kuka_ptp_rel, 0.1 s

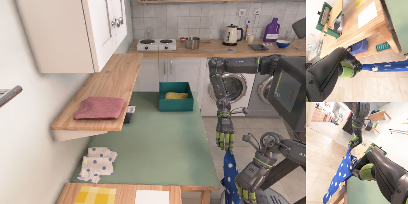R joints 83 23 -111 111 8 -9 76, 353 138 957, 1 50 -86, 18 85 50, 0, tips 15 40 124, 21 51 126, 4 48 125, -13 46 122, -28 49 109. L joints 88 83 -105 136 43 -84 82, 352 370 944, -15 14 -98, -90 -43 7, 0, tips 16 -43 124, 22 -53 127, 5 -43 124, -12 -47 122, -28 -49 110. Torso joints 460. Base. Camera 648 851 1625, 6 -86 -51, -100 -5 -3

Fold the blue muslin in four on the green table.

R: PTP_REL {A1 0.38, A2 -0.34, A3 -0.17, A4 -1.34, A5 0.38, A6 1.16, A7 0.05}
L: PTP_REL {A1 0.02, A2 -0.96, A3 0.28, A4 -1.16, A5 0.42, A6 0.14, A7 -0.19}
